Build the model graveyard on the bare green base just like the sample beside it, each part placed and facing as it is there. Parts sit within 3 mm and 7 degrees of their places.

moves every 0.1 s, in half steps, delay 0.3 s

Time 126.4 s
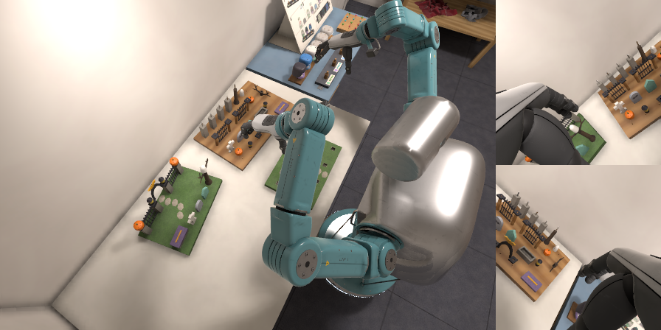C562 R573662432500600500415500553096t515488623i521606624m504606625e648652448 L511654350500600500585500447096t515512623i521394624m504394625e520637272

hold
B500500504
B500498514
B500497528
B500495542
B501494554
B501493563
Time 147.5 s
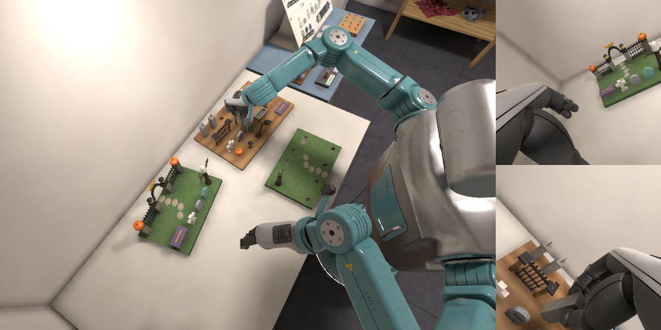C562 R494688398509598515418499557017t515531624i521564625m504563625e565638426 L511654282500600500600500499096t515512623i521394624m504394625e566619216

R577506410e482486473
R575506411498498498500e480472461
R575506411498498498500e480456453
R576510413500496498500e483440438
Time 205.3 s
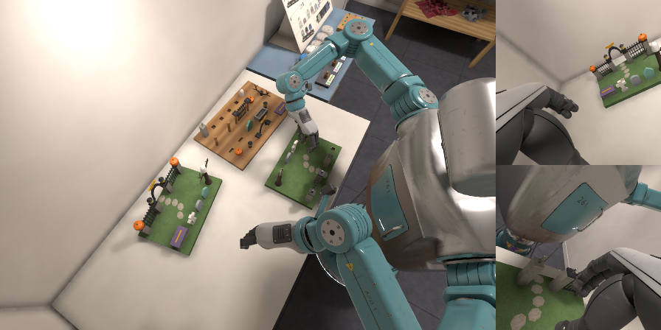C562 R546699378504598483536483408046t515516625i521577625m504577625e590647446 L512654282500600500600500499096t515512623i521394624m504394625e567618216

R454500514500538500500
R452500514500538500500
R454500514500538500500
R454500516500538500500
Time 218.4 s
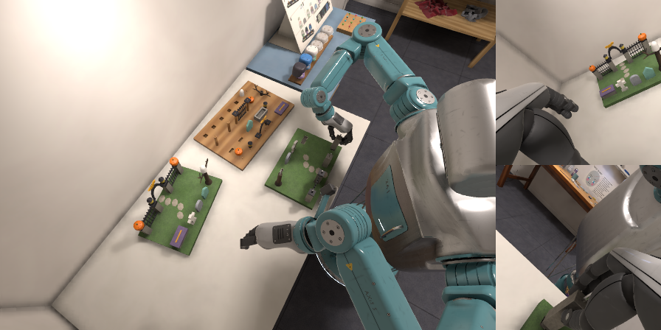C562 R584711388513599493587485452018t515531624i521564625m504563625e601653450 L511654282500600500600500499096t515512623i521394624m504394625e567618216

R500502500498498498500
R500504500497496496500
R500506500497496496500
R500508500
R500510500
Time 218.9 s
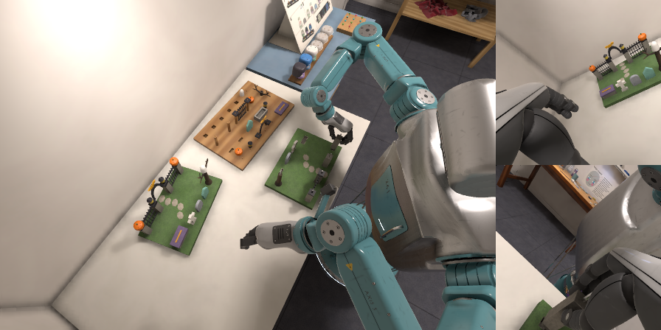C562 R584711388514599492587484454018t515531624i521564625m504563625e601653450 L511654282500600500600500499096t515512623i521394624m504394625e567618216

R500510500
R500510500
R500510500
R500510500
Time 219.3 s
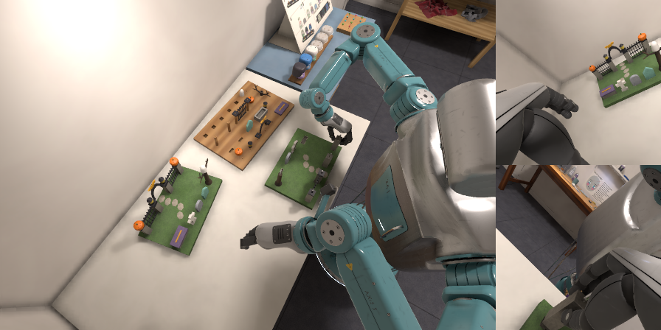C562 R584713388515599491587483455018t515531624i521564625m504563625e600653450 L511654282500600500600500499096t515512623i521394624m504394625e567618216

R500510500
R500508500
Rt501511498i500493498
R500500500
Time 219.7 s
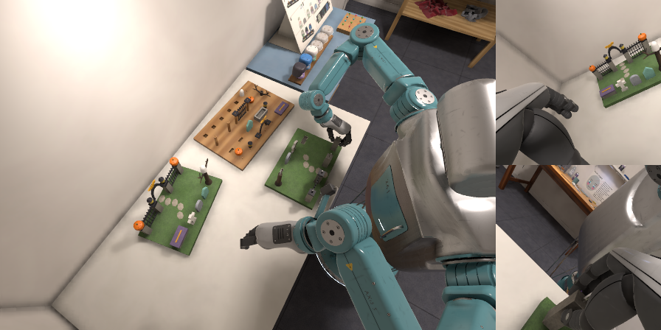C562 R584715388515599491587483455018t515531624i521564625m504563625e599654450 L511654282500600500600500499096t515512623i521394624m504394625e567618216

hold
hold
hold
hold
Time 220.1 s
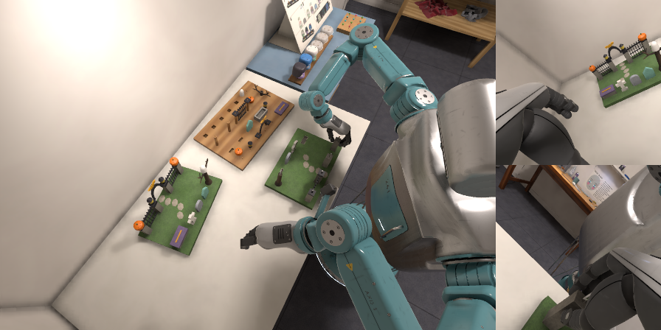C562 R584715388514599491587483455018t515531625i521564625m504563625e599654450 L511654282500600500600500499096t515512623i521394624m504394625e567618216

hold
R500500500t501506498i500496499m501497499 L498500482
R500498500t500501500i500499500m500499500 L496500462
Rt500499500i500501500m500501500 L492500434
R500498500t500499500i500502500m500502500 L491500416
R500496500t500498500i500503500m500503500 L490500406
R500492500t500498500i500503500m500503500 L489500408e541522451
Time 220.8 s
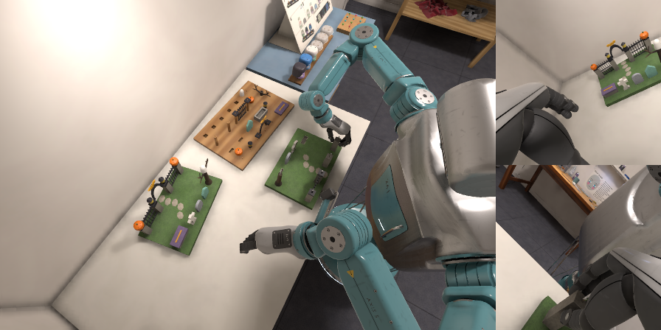C562 R584715388514599491587483455020t515529625i521565625m504564625e599654450 L511654275500600500600500499096t515512623i521394624m504394625e570621211

R500476500t500493500i500506500m500506500 L491500428
R500460500i500504500 L494500452
R498446500500508502500m500503500 L497500476
R496442501500516502500t501499499
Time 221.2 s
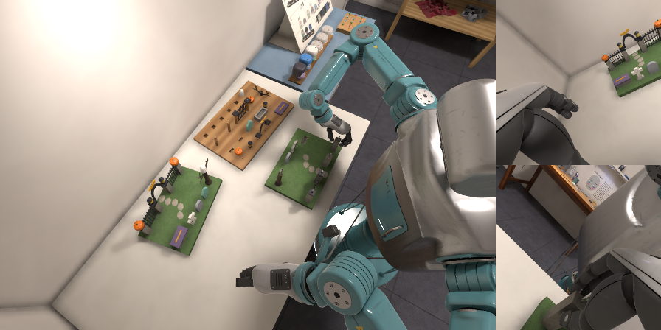C562 R584713388515599491587483455025t515527625i521568625m504567625e600653450 L509654258500600500600500499096t515512623i521394624m504394625e577626201

R488446502500524500500
R480454502500528500500
R472462504502530500500
R468468503502532500500
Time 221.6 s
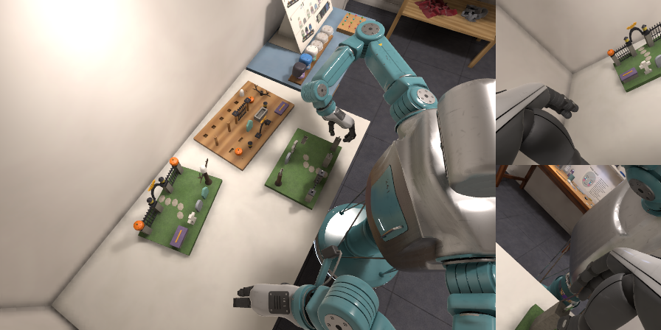C562 R583701388513599490582484446034t515522624i521571625m504571625e605652451 L508653253500600500600500499096t515512623i521394624m504394625e578627200

R464474504500534502500
R458476503500536502500
R456478503502538502500
R454480504502538502500
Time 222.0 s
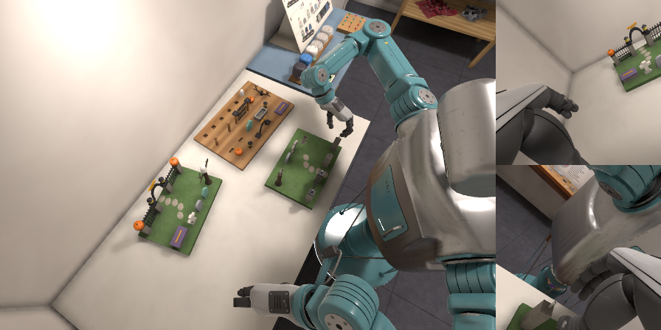C562 R576694389509599488568485428034t515522624i521571625m504571625e608651452 L508654254500600500600500499096t515512623i521394624m504394625e578627200

R452484504502540502500
R452486504500540500500
R452488504500540500500
R452488504502540502500
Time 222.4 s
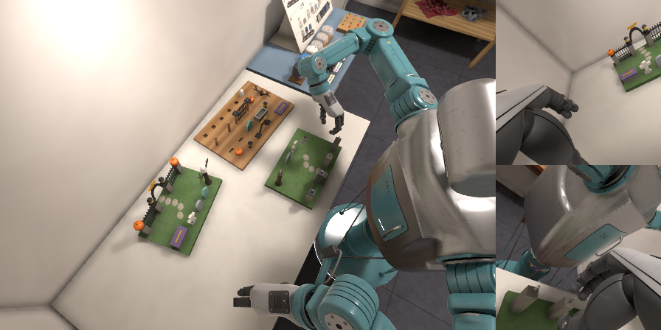C562 R566689389505599488545487412034t515522624i521571625m504571625e609651452 L508653254500600500600500499096t515512623i521394624m504394625e578627200

R452490504502540502500
R454490504502538502500
R454492504502538502500
R454494504502540500500
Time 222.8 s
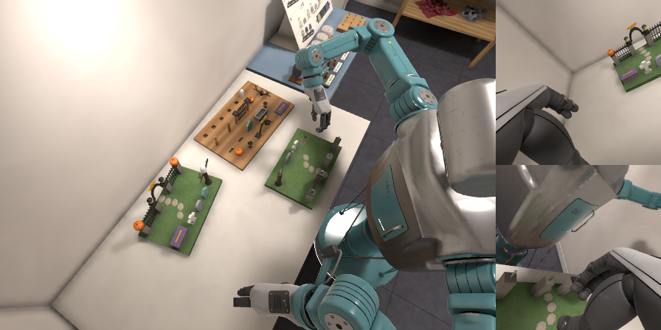C562 R557687390502599488521487403034t515522624i521571625m504571625e609651452 L508654254500600500600500499096t515512623i521394624m504394625e578627200

R454494504502540500500
R454494504502540502500
R454494504502540502500
R454496504502540500500
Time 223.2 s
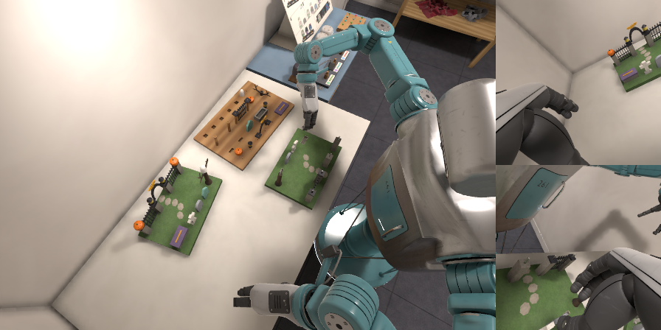C562 R547685391499599489492489401034t515522624i521571625m504571625e609650452 L508654254500600500600500499096t515512623i521394624m504394625e578627200

R454496504502540500500
R453496502502540500500
R455496501502540500500e489488496 Le502500500
R456498503500540500500e487486497
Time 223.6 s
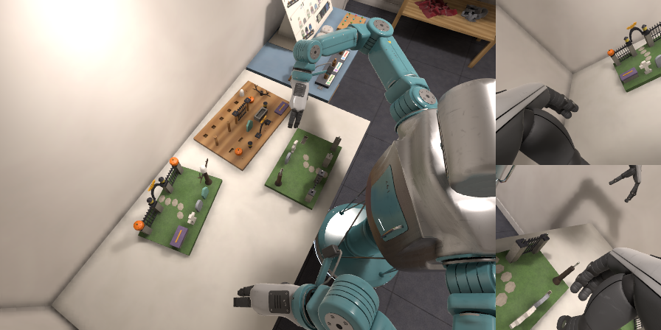C562 R536684392496600492461491408034t515522624i521571625m504571625e607650451 L508654254500600500600500499096t515512623i521394624m504394625e578627200

R454498504500538500500
R454498504502538500500
R453498502502540500500
R453498502502540500500
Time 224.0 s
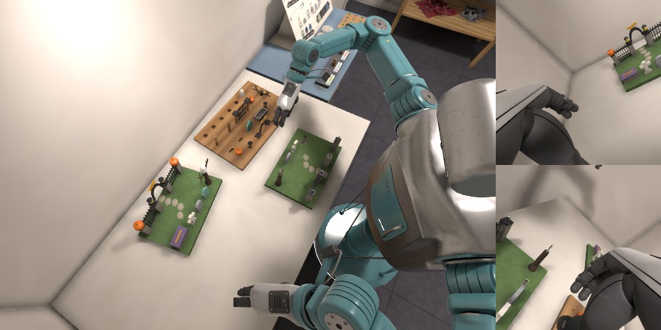C562 R526684393495600494436492423034t515522624i521571625m504571625e604647451 L508653254500600500600500499096t515512623i521394624m504394625e578627200

R454498504502540500500
R454500504502540500500
R454500504500540498500
R452500504500540498500e464478483 Le500500500
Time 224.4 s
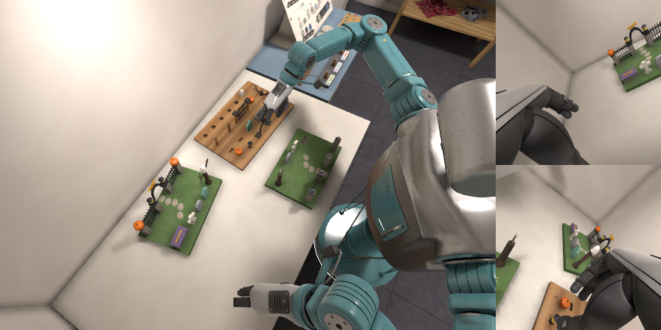C562 R516683393494600497417494445034t515522624i521571625m504571625e598645449 L508654254500600500600500499096t515512623i521394624m504394625e578627200

R452498504502540500500
R451498502502540500500
R451500502500540498500
R450500504500540498500
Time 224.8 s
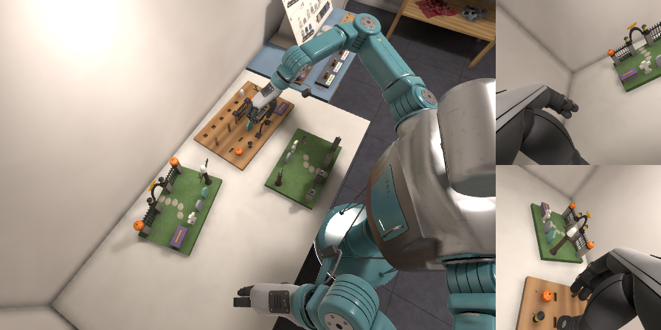C562 R508683394495600498406495467034t515522624i521571625m504571625e590641445 L508653254500600500600500499096t515512623i521394624m504394625e578627200

R450500504500540500500
R449500502500540500500
R449500502500540498500e451482459
R448500505500540498500e450482455
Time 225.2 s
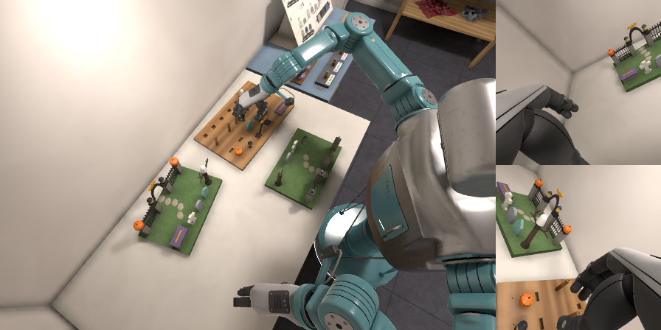C562 R496683395496600500400496500034t515522624i521571625m504571625e581638439 L508654254500600500600500499096t515512623i521394624m504394625e578627200

R446500505500540498500e451484453
R446502505502540498500
R444500504500540500500
R444502504500538500500
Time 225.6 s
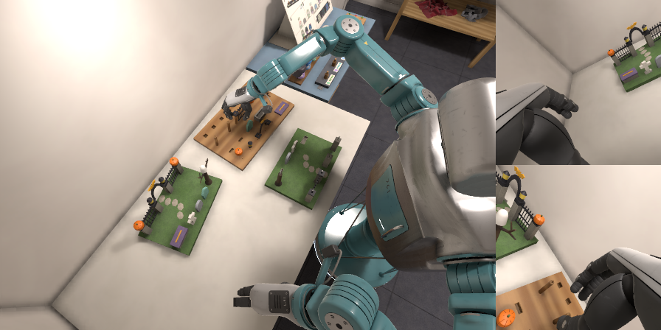C562 R485683396498600500404498529034t515522624i521571625m504571625e570635430 L508654254500600500600500499096t515512623i521394624m504394625e578627200

R446508503500536500500
R449512502500534500500
R465516501500528500500
R480516502500518500500
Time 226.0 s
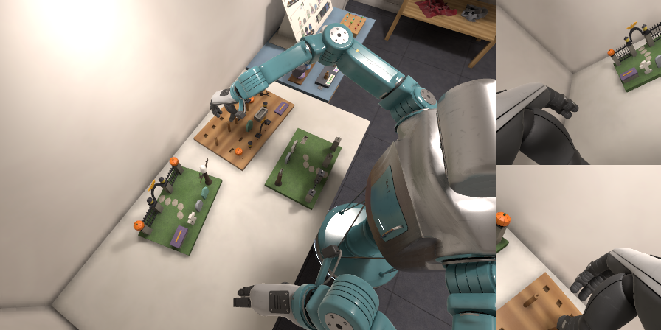C562 R475683397499600500414499551034t515522624i521571625m504571625e560635417 L508653254500600500600500499096t515512623i521394624m504394625e578627200

R492510502
R498504500500502500500
hold
hold
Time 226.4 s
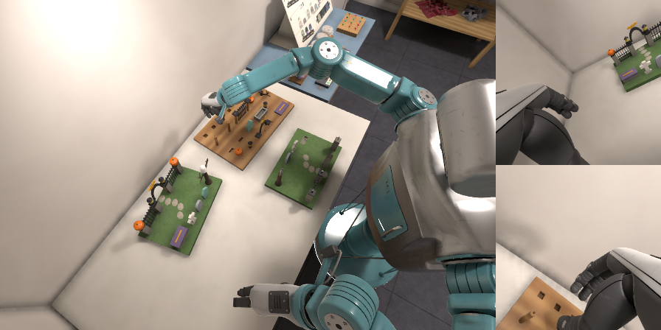C562 R468687397500600500425500566034t515522624i521571625m504571625e555637410 L508654254500600500600500499096t515512623i521394624m504394625e578627200

B500499500
B496494502
B490484504
B483473507
B476462510
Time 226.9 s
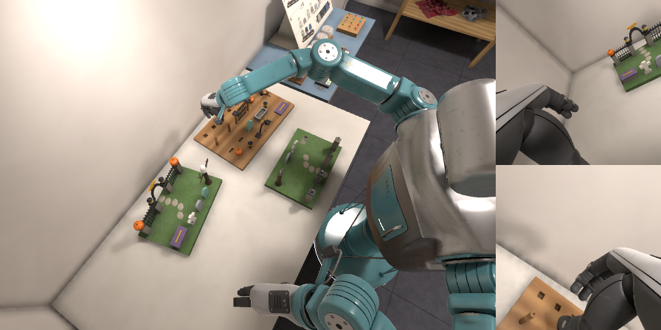C562 R468687397500600500425500566034t515522624i521571625m504571625e555637410 L508654254500600500600500500096t515512623i521394624m504394625e579627201

B471454512
B469450513
B468448513
B468448513
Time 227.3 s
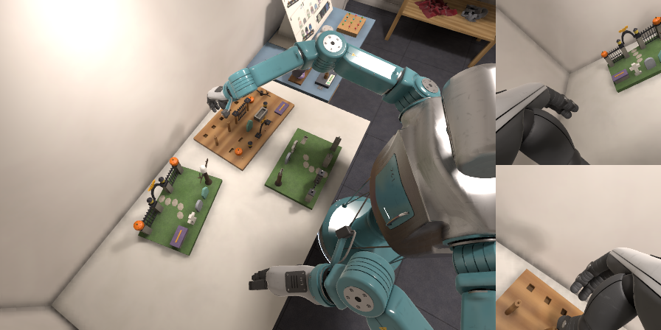C562 R476687408500600500423500564034t515522624i521571625m504571625e562637423 L520654265500600500600500502096t515512623i521394624m504394625e592627214

B470452513
B474458511
B479467509
B486477506
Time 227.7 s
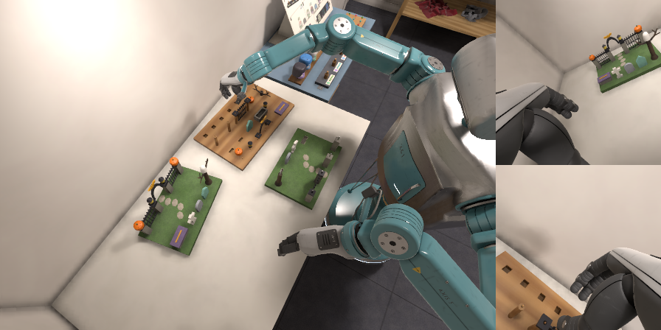C562 R486687424500600500420500560034t515522624i521571625m504571625e572637442 L536653283500600500600500506096t515512623i521394624m504394625e610627234

B493489503
hold
hold
hold
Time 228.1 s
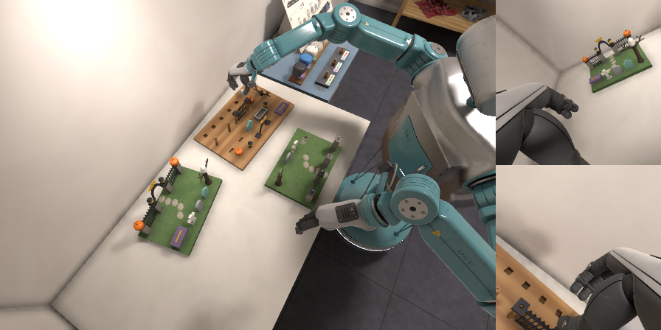C562 R491687431500600500419500559034t515522624i521571625m504571625e576637451 L544653292500600500600500508096t515512623i521394624m504394625e618627244

hold
hold
hold
R500504500m500499500
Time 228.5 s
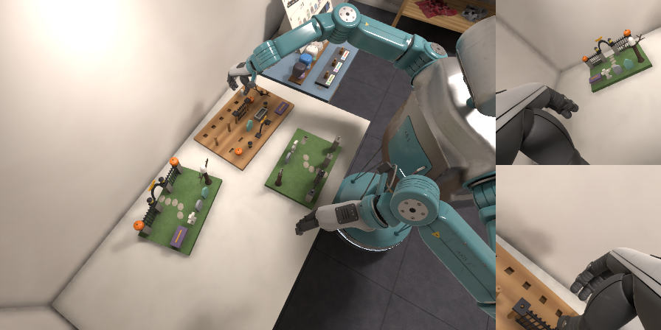C562 R491687431500600500419500559034t515522624i521571625m504571625e576637451 L543653291500600500600500508096t515512623i521394624m504394625e618627244

R500518500t500501500
R498538500t500505500i500497500m500498500
R498562500t500499500i500501500m500499500
R498576500t500504500i500497500m500498500
R500568500t500499500i500499500m500499500
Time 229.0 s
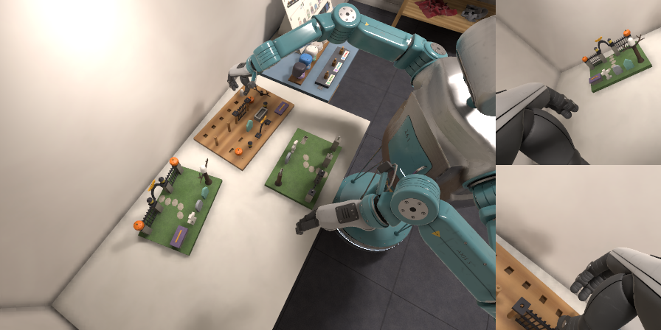C562 R491691431500600500419500559032t515524624i521571625m504570625e576639451 L543653291500600500600500508096t515512623i521394624m504394625e618627244

R500548500
R500524500m500501500
hold
R500500500
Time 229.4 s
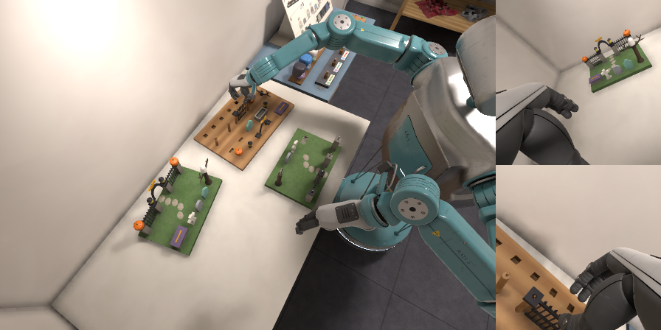C562 R490704431500600500419500559029t515525624i521569625m504569625e575645452 L543654291500600500600500508096t515512623i521394624m504394625e618627244

hold
R500502500t500502500i500498500m500497500
R500516500500502500500t500504500i500496500m500495500
R500530500m500495500e495508493
R500532500t500503500i500496500m500495499
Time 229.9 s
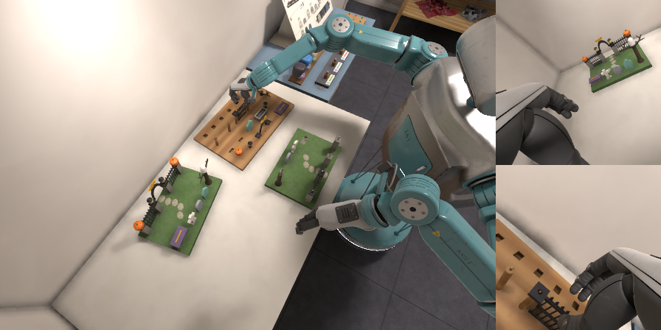C562 R490705431500600500419500559030t515524624i521569625m504569625e575646452 L543653291500600500600500508096t515512623i521394624m504394625e618627244

R500524500t500503500i500496500m500495499
R500514502t500503500i500496500m500495500
Rt500503500i500496500m500496500
Rt500503500i500496500m500496500
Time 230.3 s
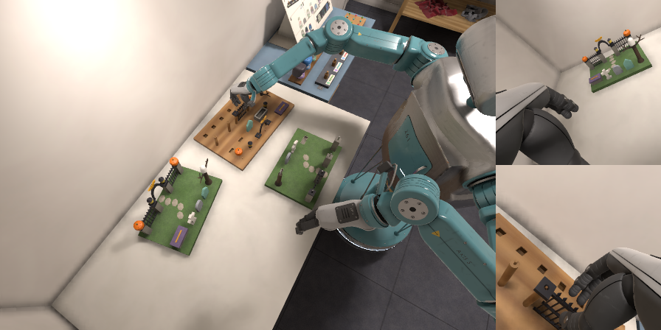C562 R490711431500600500420500560019t515529624i521563625m504562625e574648451 L543654291500600500600500508096t515512623i521394624m504394625e618627244

R500500500t500503500i500496500m500495500
Rt499504500i500495500
Rt499504500i500495500m500495500
Rt500504500i500495500m500495500
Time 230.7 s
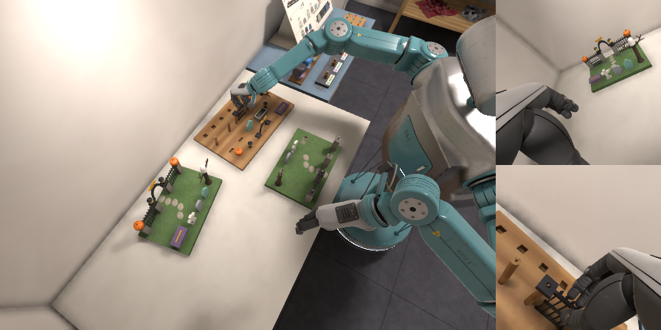C562 R490712431500600500420500560011t516532624i521559625m504557625e574648451 L543654291500600500600500508096t515512623i521394624m504394625e618627244

Rt500504500i500495500
Rt501500500i500498500m500499500
Rt500504499i500498499m500499499
Rt501508497i500496498m501497498
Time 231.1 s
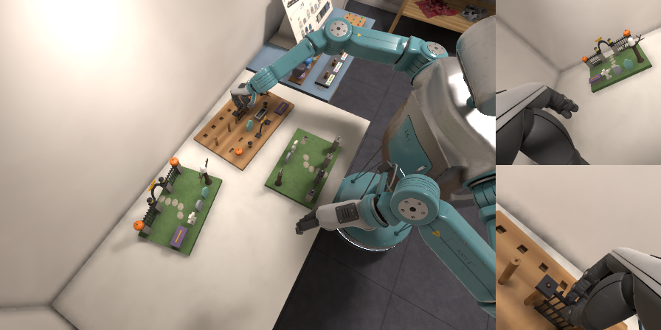C562 R490712431500600500420500560002t515536624i521553626m504552626e574648451 L543654291500600500600500508096t515512623i521394624m504394625e618627244

Rt501509497
Rt501509497i499495498m500496498
hold
R500498500
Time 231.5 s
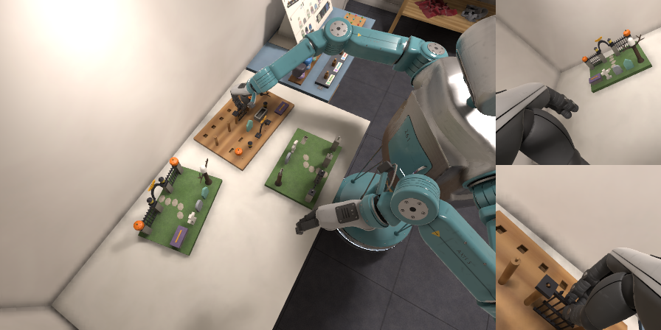C562 R490712431500600500420500560000t515537624i521552625m505552625e574648451 L543654291500600500600500508096t515512623i521394624m504394625e618627244

R500484500
R500466500
R500446500
R504432498
R521430487
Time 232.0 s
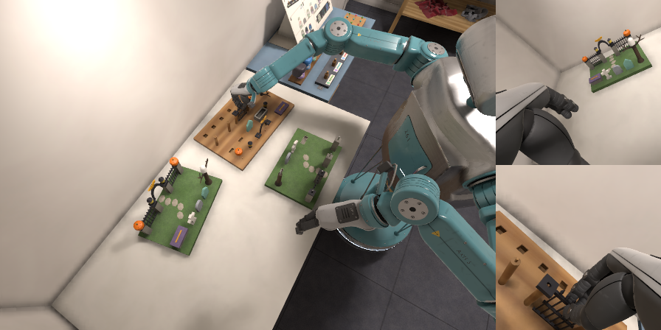C562 R490709431500600500420500560000t515537624i520552625m504552625e574647451 L543654291500600500600500508096t515512623i521394624m504394625e618627244

R541438475502498500500e517456520
R566452460e519456524
R584466448500498498500e521464528
R594480442500498498500e519474524
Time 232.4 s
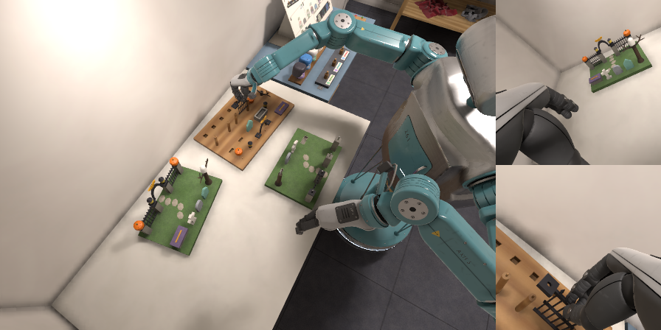C562 R495695428500600500419500559000t515537624i520552625m504552625e576640454 L543654291500600500600500508096t515512623i521394624m504394625e618627244

R594488443500496498500e514480516
R596492442e511482511
R598498442500496498500e504484502
R596500440e503484494
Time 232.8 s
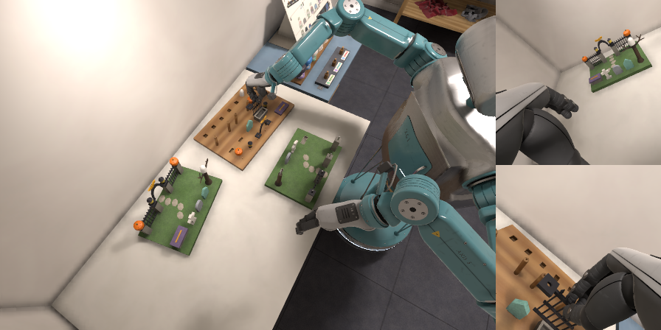C562 R513689417499600501418499557000t515537624i520552625m504552625e581633459 L543653291500600500600500508096t515512623i521394624m504394625e618627244

R596500440500498498500t500508498e498484486
R596500440500498498500e493486479
R596502440500496498500e490486469
R597502438500496498500e487484459
